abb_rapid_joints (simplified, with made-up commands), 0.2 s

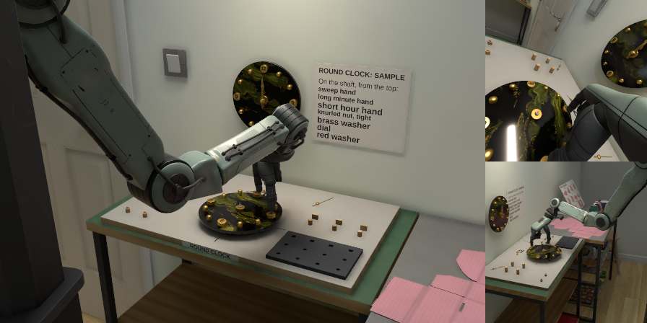R joints 35 23 78 32 -84 -60, 623 -232 928, 0 0 -100, 89 46 0, 61, tips 20 2 148, 20 111 150, 8 52 90, -13 48 80. Torso joints 768. Base. Camera -572 -467 1517, 90 22 -38, 23 -97 -2
MoveAbsJ [34.6,23.5,78.2,32.4,-83.5,-60.5], v10, fine, tool0;
g_MoveTo 61.0;
Set_thumb [19.7,1.5,148.3];
Set_index [19.6,110.9,150.1];
Set_middle [7.8,52.3,89.5];
Set_ring [-13.2,48.5,79.6];
Set_torso [768.4];
Set_base [0.0,0.0,0.0];

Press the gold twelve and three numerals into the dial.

MoveAbsJ [34.5,23.3,76.9,32.3,-82.0,-60.9], v50, fine, tool0;
g_MoveTo 61.4;
Set_thumb [20.3,1.2,148.7];
Set_index [19.7,110.3,150.5];
Set_middle [7.8,52.2,89.1];
Set_ring [-13.3,48.5,79.7];
